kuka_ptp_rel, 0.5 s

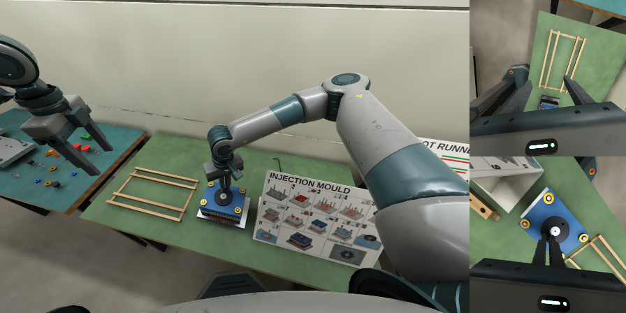R joints 92 16 -107 117 -96 74 -96, 464 0 991, 1 0 -100, -31 95 0, 8. L joints 134 62 -125 122 -71 85 -35, 476 358 1198, 0 0 -100, 100 4 0, 84. Torso joints 822. Base. Camera 134 -5 1546, 67 -7 -74, -10 -100 0

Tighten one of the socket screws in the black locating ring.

R: PTP_REL {A1 -2.28, A2 0.80, A3 2.72, A4 0.25, A5 -1.23, A6 2.67, A7 59.81}
R: GRIP(0.0)
